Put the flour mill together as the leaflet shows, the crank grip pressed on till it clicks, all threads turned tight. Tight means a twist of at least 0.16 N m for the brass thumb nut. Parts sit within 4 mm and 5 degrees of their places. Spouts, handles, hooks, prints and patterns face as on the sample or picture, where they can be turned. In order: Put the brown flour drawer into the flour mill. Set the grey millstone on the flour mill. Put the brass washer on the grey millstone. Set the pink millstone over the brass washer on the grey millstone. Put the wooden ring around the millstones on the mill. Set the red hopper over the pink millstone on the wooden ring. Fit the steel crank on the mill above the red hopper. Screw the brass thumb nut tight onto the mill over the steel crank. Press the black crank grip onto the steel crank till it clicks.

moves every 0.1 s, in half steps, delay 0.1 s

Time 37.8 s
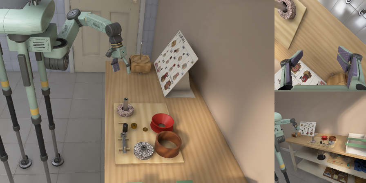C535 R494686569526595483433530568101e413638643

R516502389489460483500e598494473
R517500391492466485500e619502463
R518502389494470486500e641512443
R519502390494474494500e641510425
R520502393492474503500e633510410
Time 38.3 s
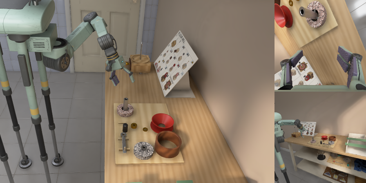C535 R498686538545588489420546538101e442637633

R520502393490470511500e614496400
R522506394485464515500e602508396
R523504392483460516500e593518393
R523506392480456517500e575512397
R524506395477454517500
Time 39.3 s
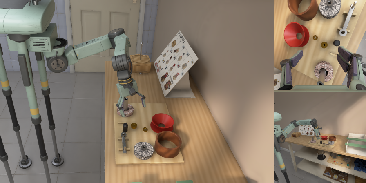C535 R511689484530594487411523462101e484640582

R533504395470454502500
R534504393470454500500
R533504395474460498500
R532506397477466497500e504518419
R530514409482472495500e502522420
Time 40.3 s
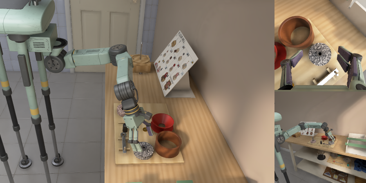C535 R524696440541588475447500415101e488648545

hold
hold
hold
R503512499
R503526499
R501538498
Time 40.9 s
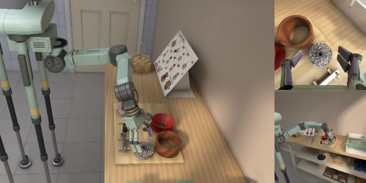C535 R524699440541587475447500415101e489649546

R500538500
R500534500
R500524500
R500512500
R500504500
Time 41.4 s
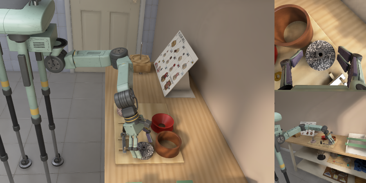C535 R525707440541587475447500415101e490653546

hold
R500500500499500502460
R500500500499500502460
R500500500500500500460
R498500499500500500460
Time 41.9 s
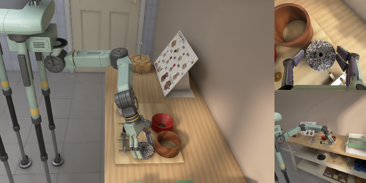C535 R525707440541588474447500415092e490654546

R498500499500500500460
R500500500500500500490
R500500500500500500490
R500500500500500500490
hold
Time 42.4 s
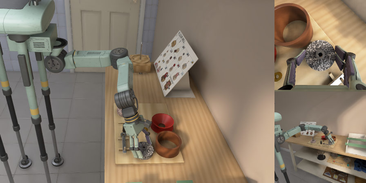C535 R524707440541588474447500415086e490653546

hold
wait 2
R500482500
R500464504
R496440520
R493428544500498500500
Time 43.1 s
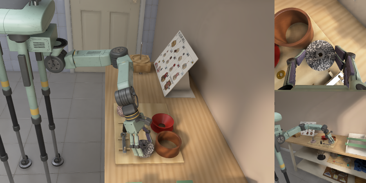C535 R524702441541588474447500415085e489652546

R490438574500494500500
R489456598500492500500
R486470608500490500500
R486470612502488501500
R485472610502486501500
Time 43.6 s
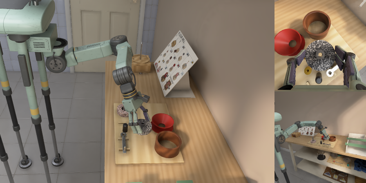C535 R521690463543587476452499412085e488644565

R485472610502484501500
R485472610502484501500
R486472612502484501500
R487472611500484500500
R489472612500484500500e458498589
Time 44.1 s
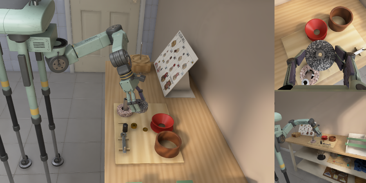C535 R517682492545587483465500406085e481638590

R491472611502482501500
R492474613501480503500
R494474610500482500500
R495472613500482500500
R498472612502480501500
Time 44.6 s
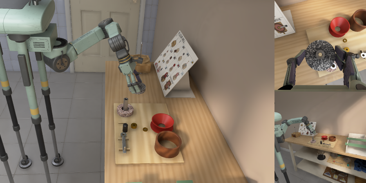C535 R515676519547587489478499402085e467638613

R499474613502480501500
R501474614500480500500
R502474612499480502500e437518555
R507474615500480500500
R509476611500482500500
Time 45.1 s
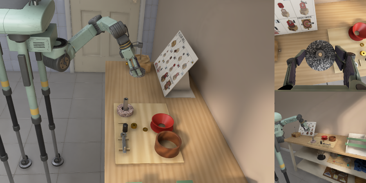C535 R515669548548588497495499400085e450640630

R509474611502482501500
R511474612502482501500
R514476611500482500500
R515478609500482500500
R514476611501482498500
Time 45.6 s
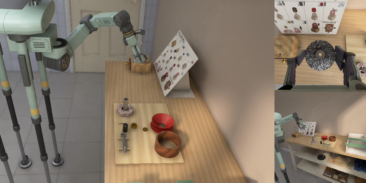C535 R517663578548588505511499401085e434643639

R514474611501484498500
R514476611500484500500e468508513
R513478609502486501500e477510510
R513482613503486499500e475508509
R510488609501488498500
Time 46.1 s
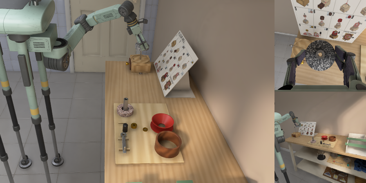C535 R521657610546588512527499404085e425646643

R505496602500490500500
R502502591500492500500
R501504571501494498500
R500504547
R499500520
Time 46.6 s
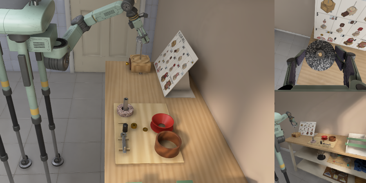C535 R523657634545588515534499406085e419648645

R500498504
hold
hold
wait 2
R496508498502498501500
R496518500
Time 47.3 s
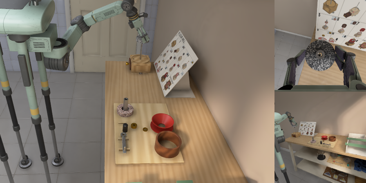C535 R523657636546588516534499406085e418649645

R496524500
R497530501
R498538499
R500550500
R500562500
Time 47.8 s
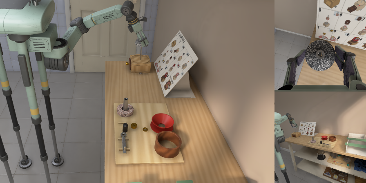C535 R522665636545588517535500406085e417652646

R500570500
R498574499
R498570499
R498560499
R500550500
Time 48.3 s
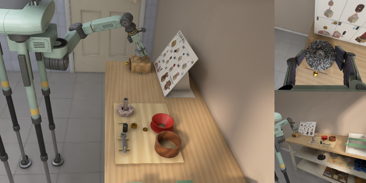C535 R522683636545588517535500406085e413663648

R498532499e497528505
R498522499e495522502
R500510500
hold
R500500500
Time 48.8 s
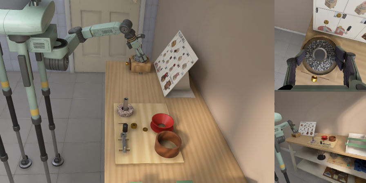C535 R522692636545587517535500406085e412668649

hold
R500502500500500500510
R500502500500500500507
hold
hold
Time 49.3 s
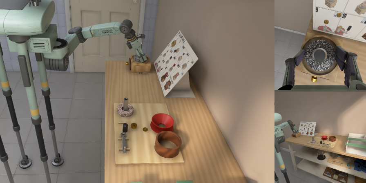C535 R522692636545588517535500406093e412669649

R498498499
R490488497
R478476491
R465462472
R461460450500502500460
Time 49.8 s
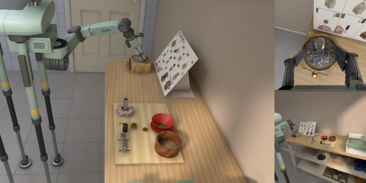C535 R519689634545587517535500406093e411667649

R478472423500506500460
R497494403497508501460
R509506389497510501460
R510508387497512501460
R510508387500514500500
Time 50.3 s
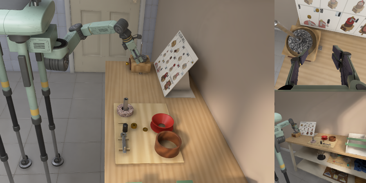C535 R516685611547588513529499404069e414663648

R510508390498514499500
R512508391497514501500e567496484
R510508390497516501500
R510510390498516499500
R509512389498514499500
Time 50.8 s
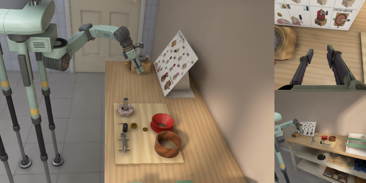C535 R518687582548588506516498401042e431660644

R509510389497514501500
R511510388497514501500
R510512390498512499500
R510512392498510499500
R510512392498508504500
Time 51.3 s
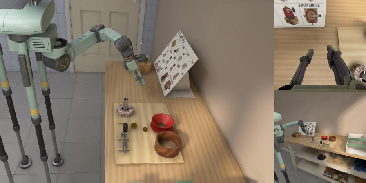C535 R521690555548588500506497400042e451656633

R510512392499508511500
R508512391501510516500e581490414
R508512391502512522500e579496406
R509514389503512524500
R509514394502512526500
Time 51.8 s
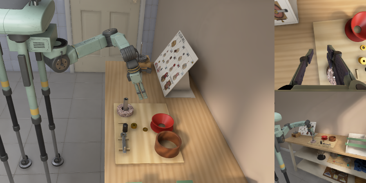C535 R524694523535593497496498400042e473652612

R507514393502514526500
R508514391504516527500
R506514390504514527500
R508514391505512525500
R508514400503510520500
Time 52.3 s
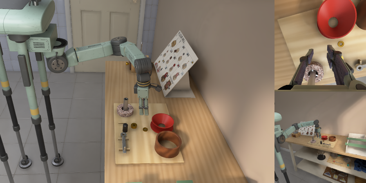C535 R526697494510599498485500401042e487652583

R506512415504508514500
R504508437503506508500
R503504456500504504500
R504502480
hold
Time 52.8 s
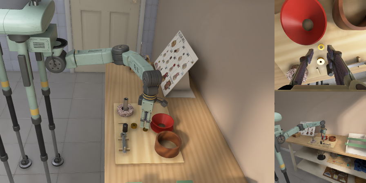C535 R527700477500600501479500402042e491654558

hold
R500500500
R500502500
R500510500
R501522498
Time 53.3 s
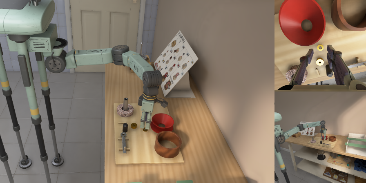C535 R527700476500600500479500402042e491654558

R501532498
R500534500
R500528500
R500520500
R500512500e502510501
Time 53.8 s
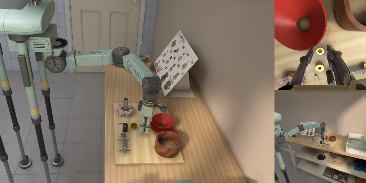C535 R527708476500600500479500402042e491657558

Re501510503
hold
R500500500500500500490
R500500500500500500460
R500500500500500500460
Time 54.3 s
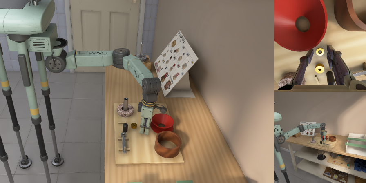C535 R527709476500600500479500402040e492659558

R500500500500500500463
hold
hold
hold
hold
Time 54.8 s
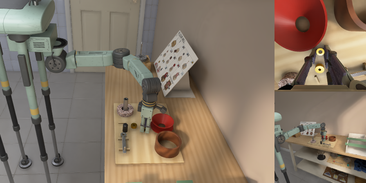C535 R527709476500600500479500402023e492659558

hold
hold
R500482500
R500464504
R499442520
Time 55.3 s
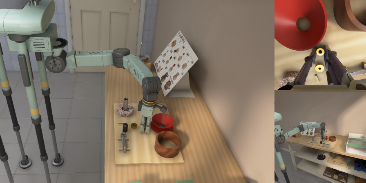C535 R527706476500600500479500402022e491658558

R499432545500498500500
R498438573500494500500e489458564
R497454596502492501500e482454585
R498464607502492501500e477464594
R496466611501490503500
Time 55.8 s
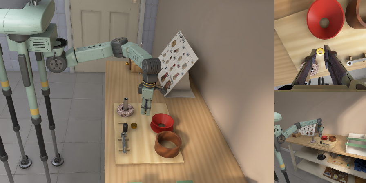C535 R527691493501600500483500402022e489649571

R496466611501490503500
R497466609502490501500
R498466607502488501500
R497466609500486500500
R496466611500486500500
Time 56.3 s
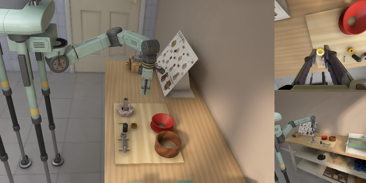C535 R526682522501600500493500400022e481643595

R495468608501488503500
R497468609501486503500e449480563
R498470610502486501500e441468560
R496468611502486501500
R496468611500486500500
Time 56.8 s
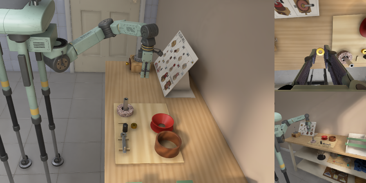C535 R525675548500600500504500400022e467639613

R497472609500486500500
R498472612502484501500
R498472612502486501500
R497474609500486500500
R498474612500486500500
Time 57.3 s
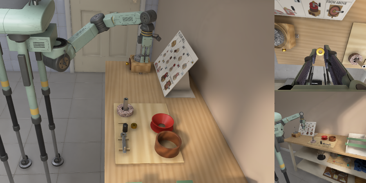C535 R524667577500600500517500401022e453636625

R497474609503488499500
R496472611503488499500
R497474609502490501500
R498480612500490500500
R497490609500490500500
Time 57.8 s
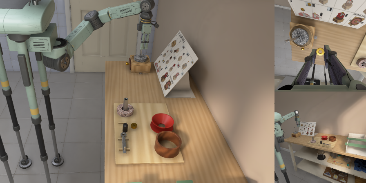C535 R522659610500600500529500404022e443635631

R497498605503492499500
R497502596503494499500
R498506572502496501500
R498506546
R500504521
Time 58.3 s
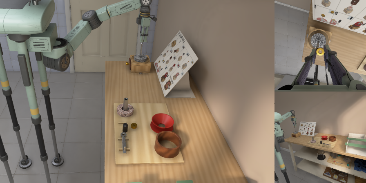C535 R521659634500600500535500406022e439635633

R501500507501498498500
hold
R498500499500500500500
R499502497
R501510498
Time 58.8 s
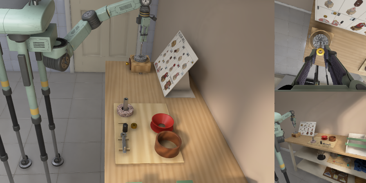C535 R521659636500600500535500406022e439635634

R501520498
R500526500e489498503
R500532500e488498505
R500540500
R500552500
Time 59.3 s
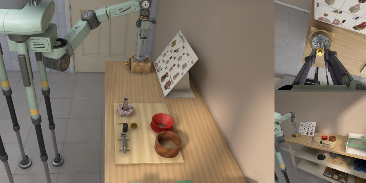C535 R521664636500600500535500406022e437636635

R500564500
R500570500
R500562500
R500550500
R499536497
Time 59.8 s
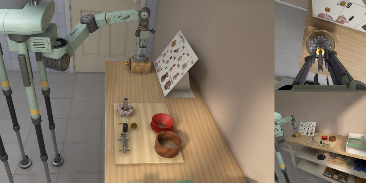C535 R522680636500600500535500406022e435643639

R500522500
R500512500
hold
hold
R500500500
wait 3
R500500500500500500513
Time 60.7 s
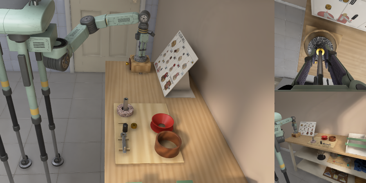C535 R522685635500600500535500406022e434646640

hold
hold
hold
hold
hold
R498494499
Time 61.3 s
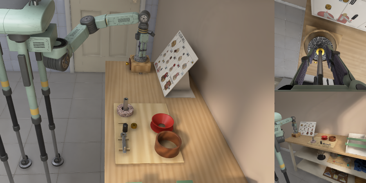C535 R522685635500600500535500406036e434646640

R491482495
R483466484
R472448467501502498500
R465446443503504495510
R463470420505508491500
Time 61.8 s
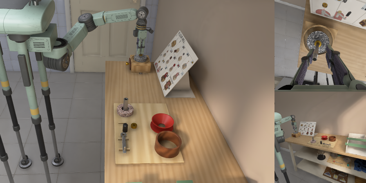C535 R517677630501600501534500406036e431642640

R465492400506512485500
R465502391508516480500
R466502394508518477500
R467502392506518476500
R471502392507520474500
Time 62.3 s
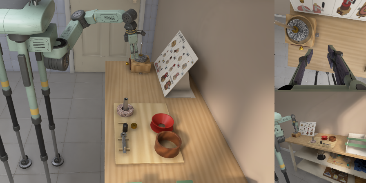C535 R509675607516598507524503403046e421639642

R474504387505520473500e497502501
R477504386504520475500e512502499
R483506387503518477500
R487506387502516479500
R489508383499516484500e560488477
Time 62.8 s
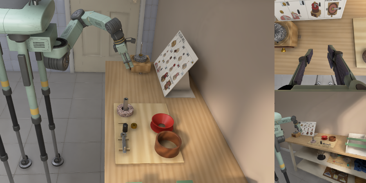C535 R502676575542590508507505400046e421637641

R490508386498516490500e586508473
R494508384498522495500e595508466
R497508385496528498500
R498510384496532500500
R498510384495536502500
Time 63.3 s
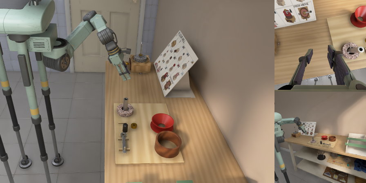C535 R500678544549587498487505401046e441635633

R501510387495536502500e590532450
R502510388495536502500e593542443
R505512396496530500500e576524441
R504508412497522501500e556504446
R502504436498514499500
